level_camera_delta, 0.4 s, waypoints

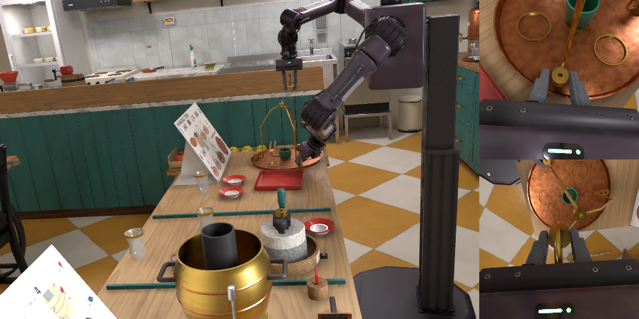R 189 324 1990, -1 100 0, -99 -1 14, 32. L 201 615 1857, -41 71 57, 81 -1 59, 29. Base. Camera 651, -3 30 95, 100 10 0

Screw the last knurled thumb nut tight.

R500500500500500500490 L502500501499482501488 B500500500
